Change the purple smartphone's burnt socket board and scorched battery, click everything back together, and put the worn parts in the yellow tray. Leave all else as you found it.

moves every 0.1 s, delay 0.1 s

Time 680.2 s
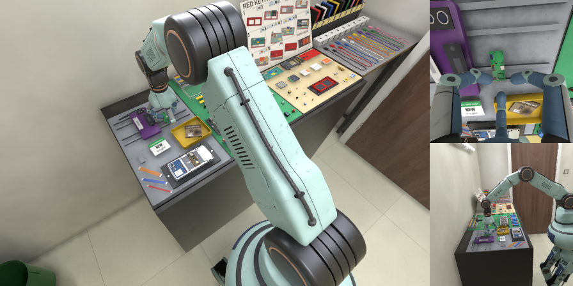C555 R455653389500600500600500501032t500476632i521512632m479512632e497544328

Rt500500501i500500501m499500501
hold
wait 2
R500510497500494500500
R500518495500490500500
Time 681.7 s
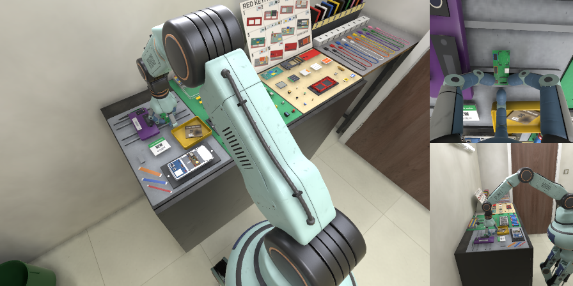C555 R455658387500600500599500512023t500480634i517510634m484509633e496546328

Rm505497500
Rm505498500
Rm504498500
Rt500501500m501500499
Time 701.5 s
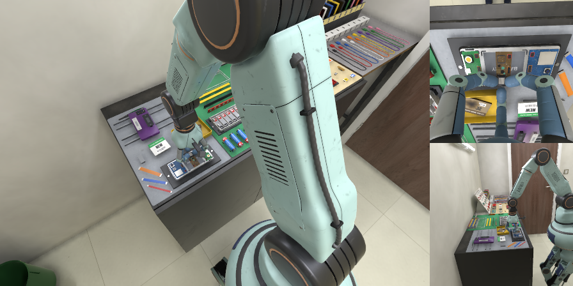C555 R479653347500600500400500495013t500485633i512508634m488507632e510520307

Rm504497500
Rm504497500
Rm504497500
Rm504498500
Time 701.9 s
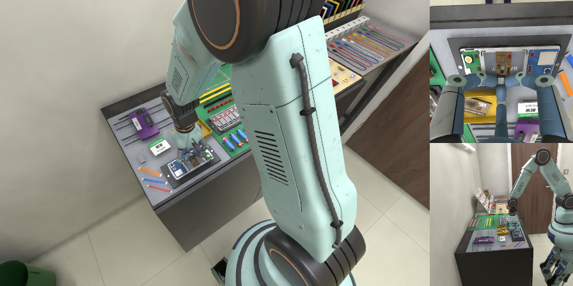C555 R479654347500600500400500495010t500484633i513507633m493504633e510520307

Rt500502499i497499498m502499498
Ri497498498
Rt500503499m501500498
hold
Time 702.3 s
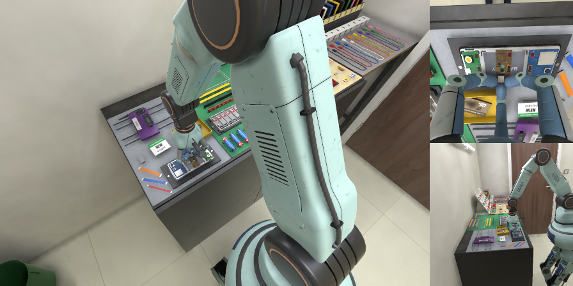C555 R479654347500600500400500495008t500484633i512508632m495503631e510520307

hold
R500495500
R500491500
hold
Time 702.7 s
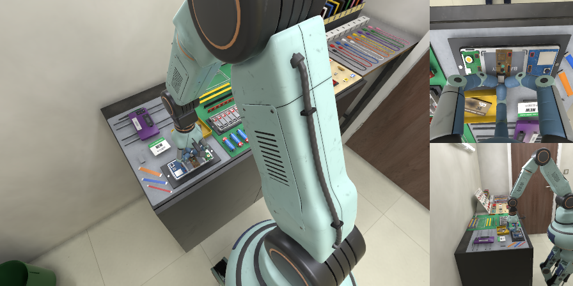C555 R479652347500600500400500495008t500485633i512508632m495503631e511519306

R500498500
hold
hold
R510499508502498498500
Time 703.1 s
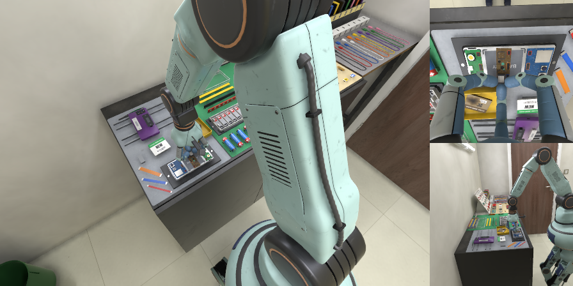C555 R479651347500600500400500495008t500485633i512508632m495503631e511519305

R520499515503496497500
R521501516504496497500
R518503514504497497500
R510502508
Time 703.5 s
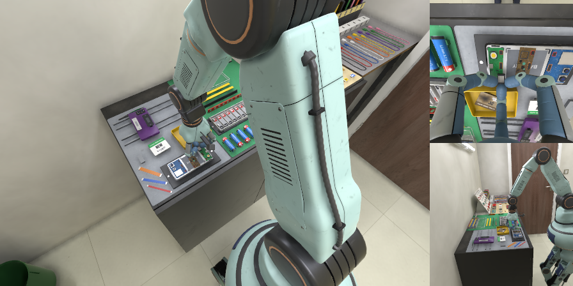C555 R488651354504600506401504490008t500485633i512508632m495503631e513519307

hold
R500500500500500499500
Rt500503498i498496499
hold
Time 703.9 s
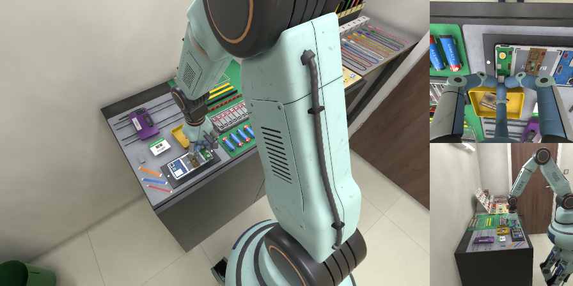C555 R488652354505600506401506490008t500485633i512508632m495503631e513519307

Rm500499500
R500503500501500497500i497496498m501499500
R500506499502501494500
R500505500
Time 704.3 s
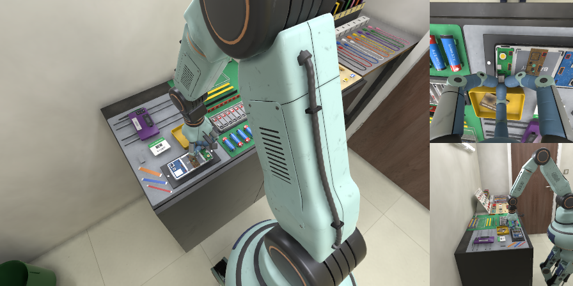C555 R489653354510599507401511491007t500485633i512508633m496502631e511520308

hold
R500500500
R499501499
hold
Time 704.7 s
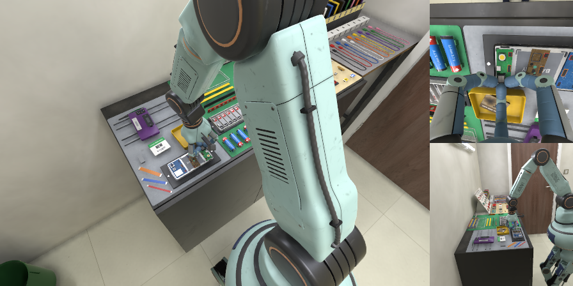C555 R488653354510599507401511491007t500484633i512508633m496502631e511520308

hold
R501500500499500499500
R501500499498500498500
R500501500497500497500
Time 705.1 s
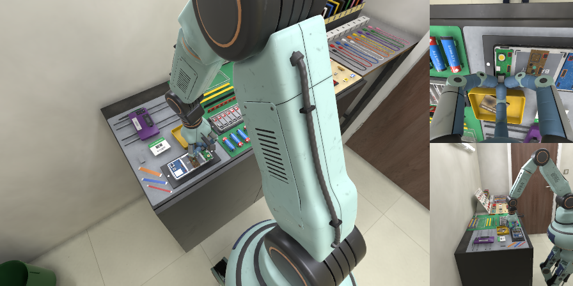C555 R489653354512599506401512491006t500484633i512508633m496502631e510521308

R500501501496500497500
R500501501497500498500
hold
hold
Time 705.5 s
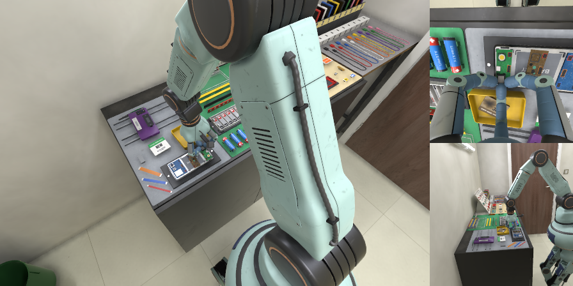C555 R489653354515599502402515490006t500484633i512508633m496502631e509522310

hold
Rt500502499i499498499
Rt500501500i500500501
Rt500498500i502501500m498501500
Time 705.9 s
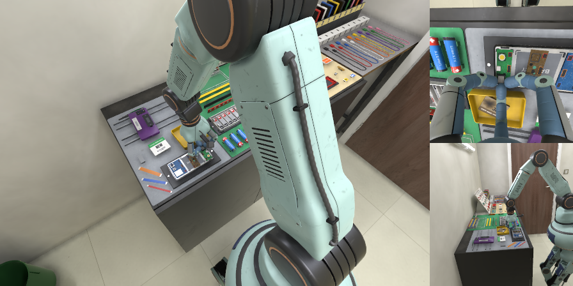C555 R489653354515599502402515490006t500484633i511508633m496502631e509522310

Rt500495500i504502500m496502500
Rt500494500i506503500m489506501
Rt500499500i506503501
Ri505502501m492505502
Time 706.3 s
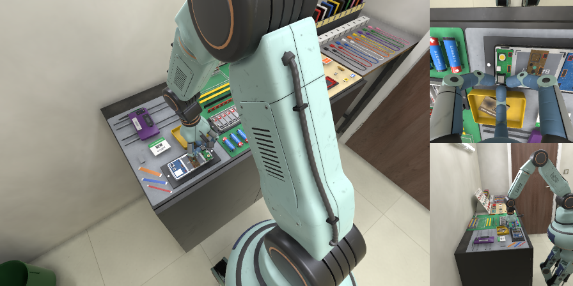C555 R489654354515599502402515490019t500479633i516510632m488506631e509522310

Ri504501501
hold
hold
Ri502500501
hold
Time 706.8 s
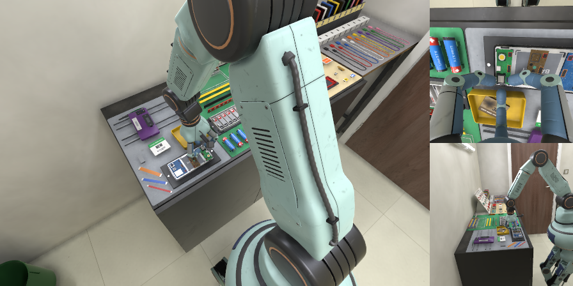C555 R489654354515599502402515490023t500481633i519511633m484509633e509522310

Ri501499501
hold
R500498500i500499501
R500493500
R495491494500501503500t500499500i498500500m499501500
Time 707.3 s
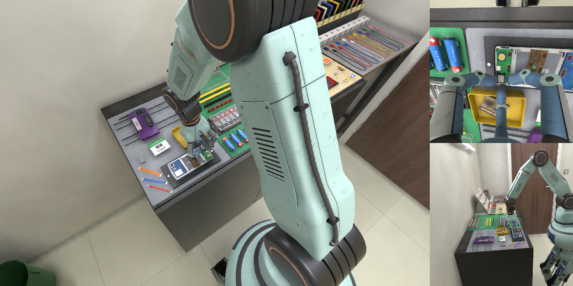C555 R489652354515599502402515490023t500481633i519510633m484509633e510521309

R487494485499503507500i498500499
R483497480499504509500
R483498481499504509500
R488499487499503507500
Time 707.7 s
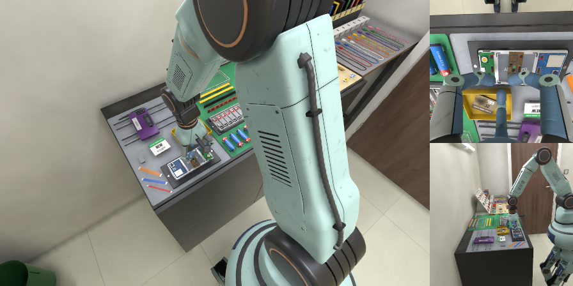C555 R481650346502600501400502496023t500480633i517510633m484510633e511518305

R495500494
hold
hold
R500507500
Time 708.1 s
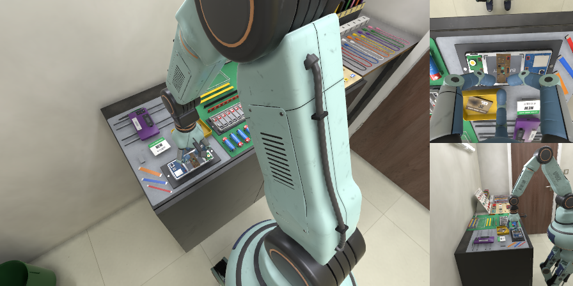C555 R480650345500600500400500496023t500480633i517510633m484510633e512518304

R499514500
R499511500
hold
hold
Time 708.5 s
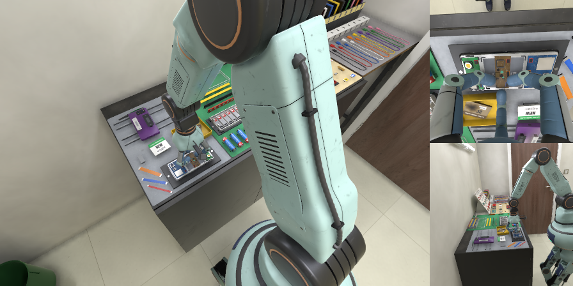C555 R480654345500600500400500496023t500480633i517509632m484510633e510520306

Rt500505500i496498501m504497500
hold
Rt500505500m504497500
Rt500499499i496498500m500500499
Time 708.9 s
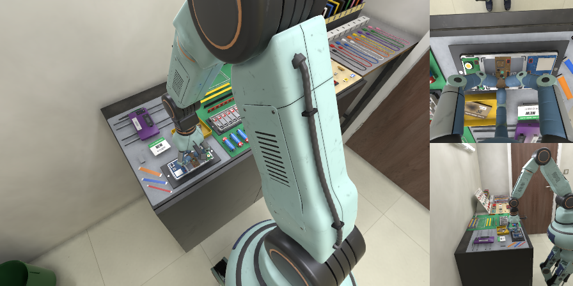C555 R480654345500600500400500496016t500484634i513508633m486508633e510520306

Ri496498500m500500499
Rt500502498i498499499m503498498
Rt500505498i496498497m506497497
Rt500507497i494497495m509495495
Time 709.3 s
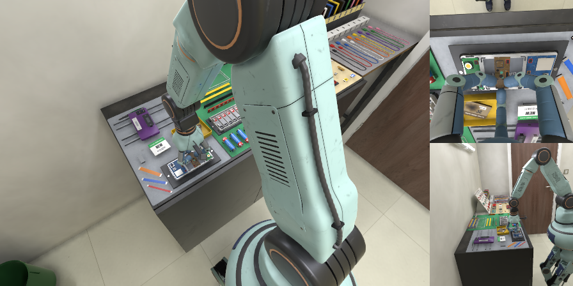C555 R480654345500600500400500496016t500483633i512507633m485509633e510520306

hold
Ri493496495m509494494
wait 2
R500494500
R500488500
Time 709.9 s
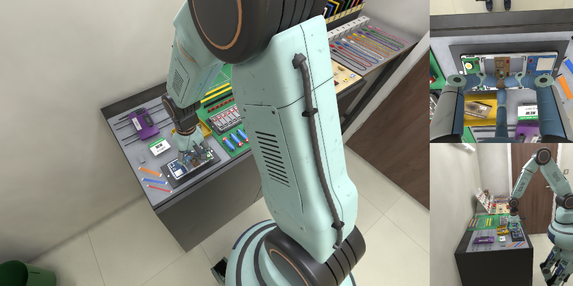C555 R480654345500600500400500496015t500483633i512507633m486509633e510519306

R500491500
R500497500
hold
hold
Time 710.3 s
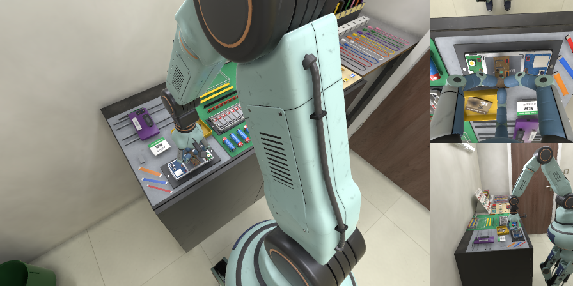C555 R480651345500600500400500496015t500483633i513507633m486509633e511518304

R499499508500488501500
R498498516500475501500
R498497520500471500500
R497498520500471500500
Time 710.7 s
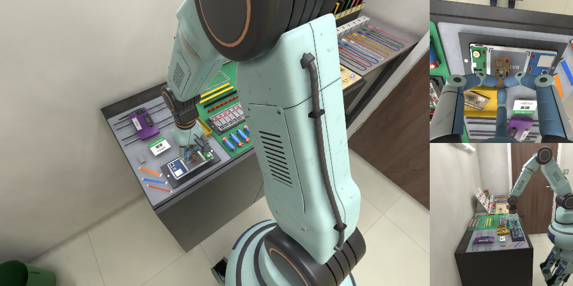C555 R480650350500600500404500473015t500483633i513507633m486509633e511519307

R497499519500471500500
R498500519500471500500
R498500519500471500500
R498500519500470500500t500507495i492498495m508493494
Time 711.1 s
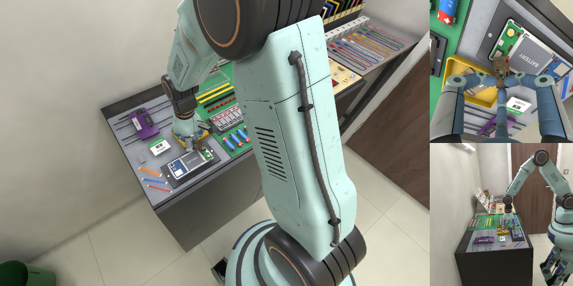C555 R479649358500600500425500434015t500483633i513507633m486509633e510522311

R498500520501470501500
R497501520501471501500
R497502519500471500500
R498503519500471500500
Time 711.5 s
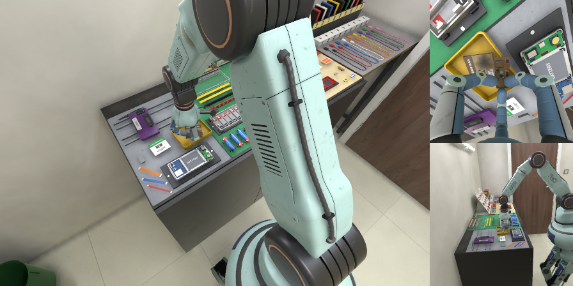C555 R478650367500600500461500408015t500483633i512507633m486509633e509525315

R498504519500471500500
R498504517500474500500
R499503511501483500500
hold
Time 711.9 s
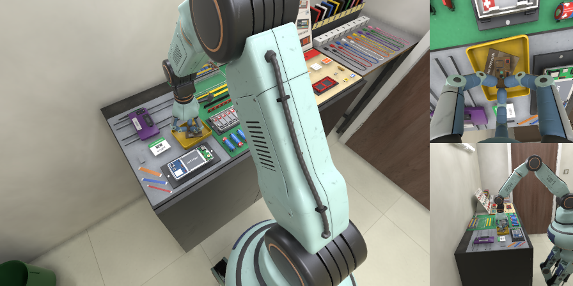C555 R477651375500600500500500400015t500483633i512507633m486509633e508529320

hold
hold
R504500496500496500500
R508500492500493500500
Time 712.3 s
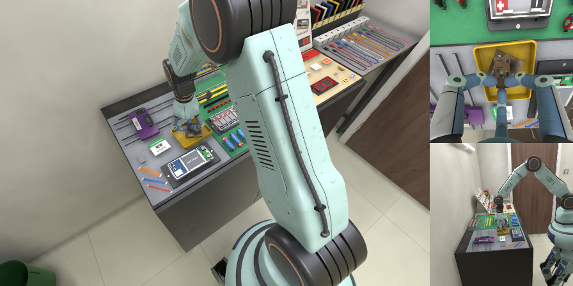C555 R477651375500600500503500400015t500483633i512507633m486509633e509529319

R506500494500495500500
hold
R500500500499500500500
hold
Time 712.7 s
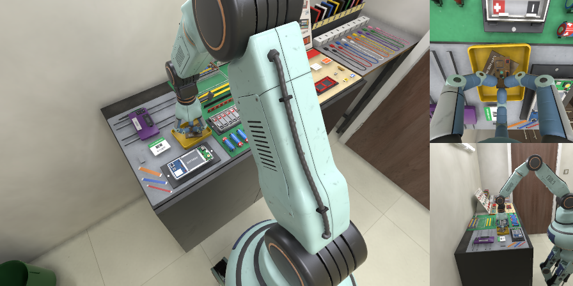C555 R479651373500600500510500400015t500483633i512507633m486509633e509528319

hold
R501508500
R501515500
R500514501
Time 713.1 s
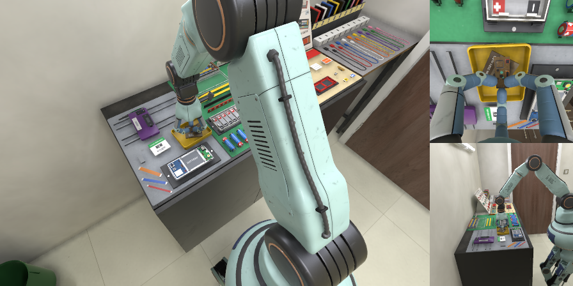C555 R479654373500600500509500400015t500483633i512507633m486509633e509529320

R500510501
hold
hold
Rt500507496m508492494
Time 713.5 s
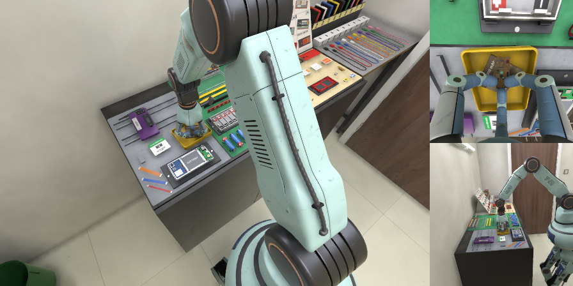C555 R479657373500600500509500400015t500484633i512507633m486509633e508531321

hold
Rt500505497i494498497m506494496
Rt500502499i498499499m502498499
Rt500499500i501501500m499501500
Rt500497500i503502500m497502500
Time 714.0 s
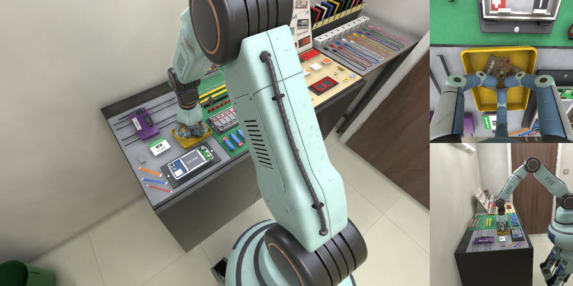C555 R479657373500600500509500400016t500484633i512507633m486509633e508531321

R500501500
Rm498501500
hold
hold
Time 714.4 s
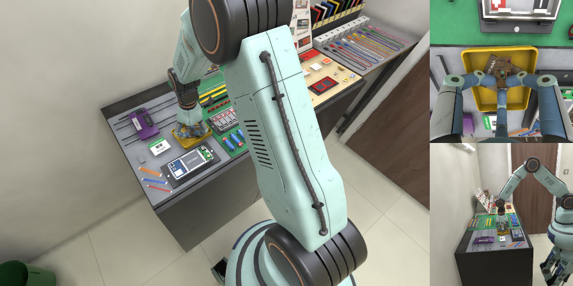C555 R479657373500600500509500400021t500481633i514509632m483511633e508531321

R500494500i501501501
R499487499t500495500i508504501m495502500
R494483496t500486502i517509505m485508504
R487482493t500483508i519511510m482510510
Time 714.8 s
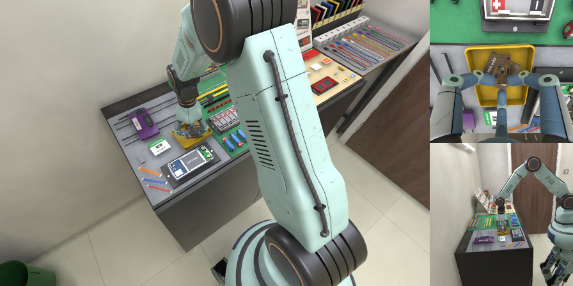C555 R478652372500600500509500400034t500475633i522512634m478513634e509528319

R476487487t500485509i514508509
R466493481500499500500
R461498478m498501501
R460500477500499500500
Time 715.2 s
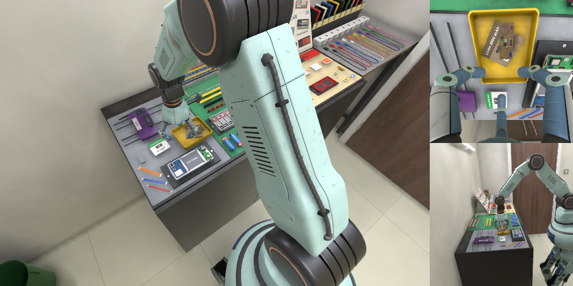C555 R465649365500600500510500401065t500461643i535520643m465521643e504527314

R461502478500498500500
R464504479t500498500
R470506483500499501500t500499501
R478508487
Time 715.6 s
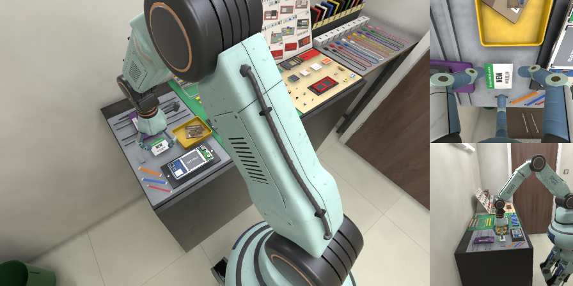C555 R449650356501600500512500401066t500459643i535520643m465521643e496530311

R488505493
R496502498
hold
hold
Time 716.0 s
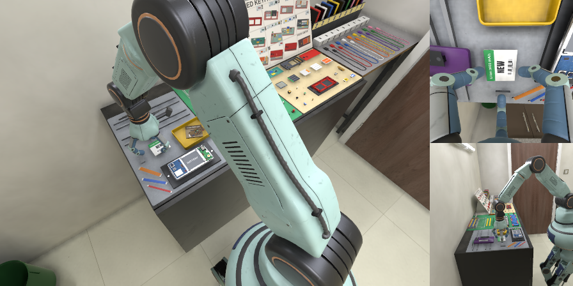C555 R446652354500600500512500401066t500459643i535520643m465521643e494531311

R500508500
R499514501
R500511501
hold
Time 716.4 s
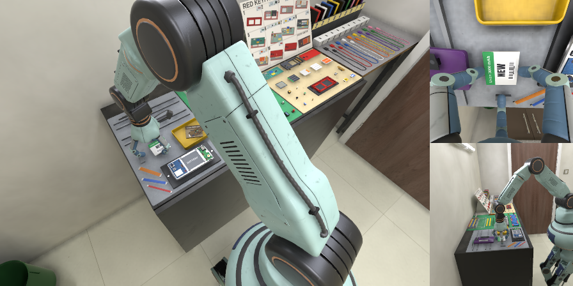C555 R446656355500600500512500401066t500459643i536521643m465521643e493533312

hold
Rm505497493
Rm510494490
Rm510494491
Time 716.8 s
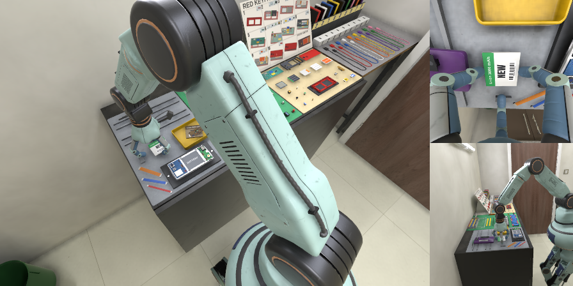C555 R446656355500600500513500401060t500459643i536521643m472517635e493533312

R500500500t500502500i498498500m499500502
Rt500505499i494496499m499500504
Rt500508498i490494497m502498502
Rt500509498i489493497m506496499
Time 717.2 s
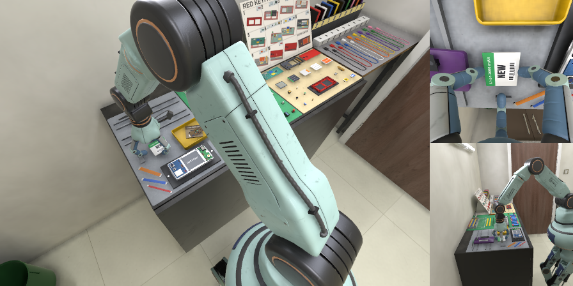C555 R446656355500600500513500401058t500460643i534521643m472516638e492533312

Rt500509496i490492495m506497496
Rt500509496
Rt500507497i494492497m500500499
Rt500505498i498494498m497502501
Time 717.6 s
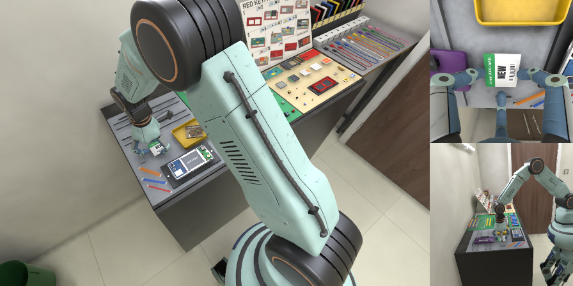C555 R446656355500600500513500401051t500462642i531521641m478513634e492533312

hold
R500497500
R500493500
R500491500i495493499
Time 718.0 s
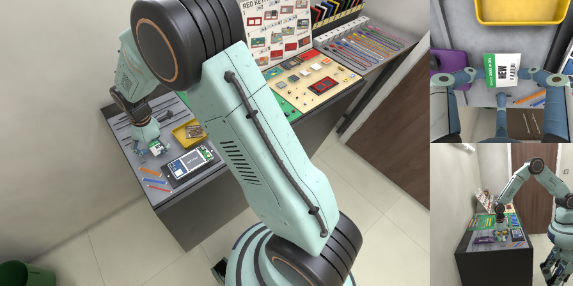C555 R446654355500600500512500401054t500462641i533521641m475515635e493532311

R500491500t500505499i492492496m503498497
R500494500t500509494i489490492m505497494
Rt500510493i489490491m505497494
hold
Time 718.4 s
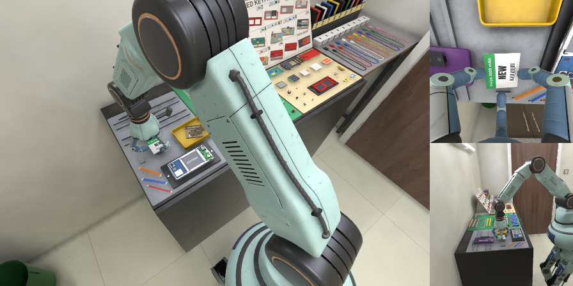C555 R446652355500600500512500401050t500463639i532522639m479512630e494531311

hold
R513492493
R527484486500501500500
R537486481500502500500
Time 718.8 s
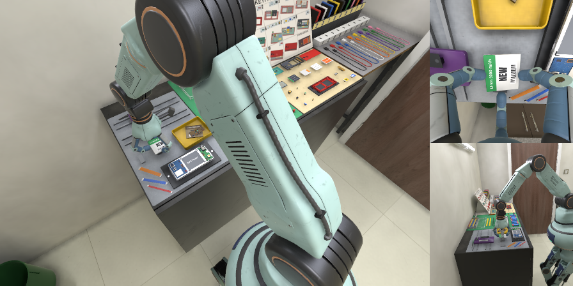C555 R454648350500600500511500401049t500464637i532522638m480511629e498526308

R542494479
R543498478499502499500
R542500478499502499500
R537503482500502500500t500508498i491487494
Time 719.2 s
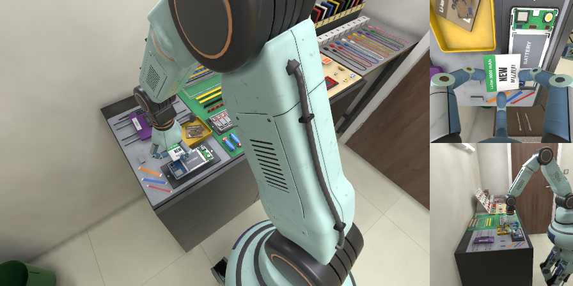C555 R470647342500600500509500400049t500464637i532522638m480511629e509518301

R528504486
R515503492
hold
hold
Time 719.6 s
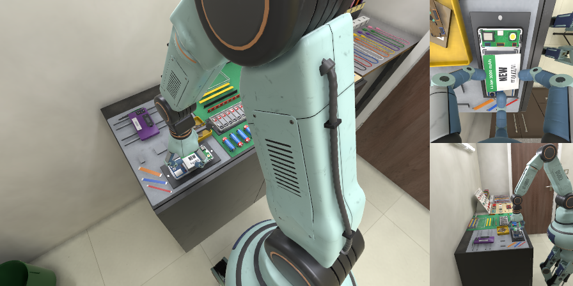C555 R478648338499600500508500400049t500464637i532522638m480511629e512515299

hold
R500501501500501499500
R500503502
R500504502
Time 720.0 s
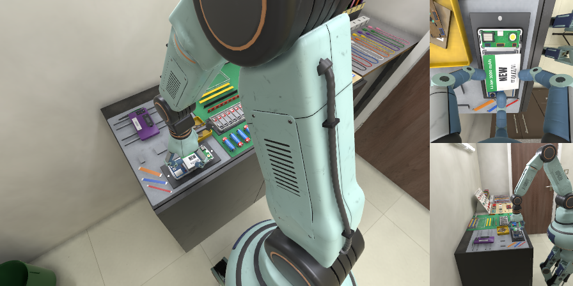C555 R478649338500600500507500400049t500464637i532522638m480511629e511516300

R500504502
R500504501500501500500
R500504501
R501503501
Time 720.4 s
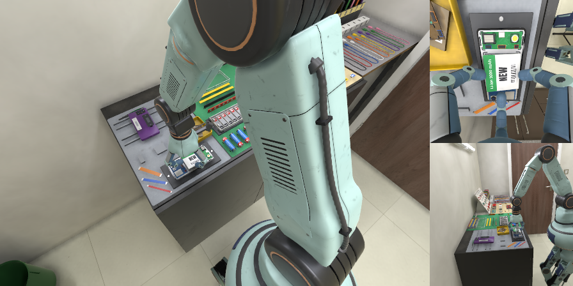C555 R478651339500600500506500400049t500464637i532522638m480511629e511517301

R501502501
Ri490486494
hold
R500500500
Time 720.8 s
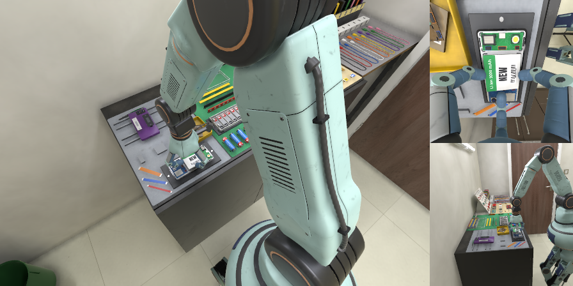C555 R478651339500600500506500400049t500464637i532522638m480511629e510517302

hold
R500501500
R501503500
R501505500
R500504500
